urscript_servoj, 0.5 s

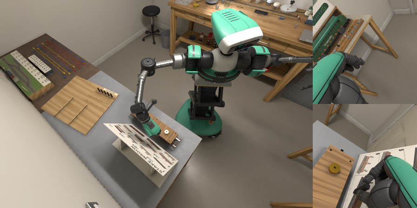R joints 114 74 -103 78 121 -68 -51, 544 -416 977, 0 -1 -100, 65 76 -1, 0, tips 16 37 124, 17 56 126, 6 45 63, -10 43 56, -22 41 51. L joints 136 138 -86 131 78 -94 12, 239 541 1028, 0 -1 -100, -90 -43 1, 96, tips 15 12 123, 21 -106 124, 4 -106 125, -13 -107 122, -28 -104 102. Torso joints 217. Base. Camera 878 -332 1826, -54 -10 -84, -10 99 -5
servoj([1.9972, 1.2972, -1.7983, 1.3585, 2.1179, -1.1874, -0.8921]) # right
rq_move(255) # right
set_thumb([0.016, 0.037, 0.124]) # right
set_index([0.017, 0.056, 0.126]) # right
set_middle([0.006, 0.045, 0.063]) # right
set_ring([-0.010, 0.043, 0.056]) # right
set_little([-0.022, 0.041, 0.051]) # right
servoj([2.3683, 2.4131, -1.4930, 2.2838, 1.3587, -1.6398, 0.2160]) # left
rq_move(0) # left
set_thumb([0.015, 0.012, 0.123]) # left
set_index([0.021, -0.106, 0.124]) # left
set_middle([0.004, -0.106, 0.125]) # left
set_ring([-0.013, -0.107, 0.122]) # left
set_little([-0.028, -0.104, 0.102]) # left
set_torso([0.217])
set_base([0.000, 0.000, 0.0000])

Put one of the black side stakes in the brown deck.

servoj([1.9915, 1.2921, -1.7989, 1.3445, 2.1257, -1.1864, -0.9028]) # right
set_thumb([0.017, 0.049, 0.120]) # right
set_index([0.018, 0.044, 0.122]) # right
set_middle([0.006, 0.045, 0.062]) # right
set_ring([-0.011, 0.044, 0.055]) # right
set_little([-0.021, 0.041, 0.051]) # right
servoj([2.3665, 2.4069, -1.4939, 2.2897, 1.3558, -1.6419, 0.2257]) # left
set_base([-0.018, 0.032, 0.1091])
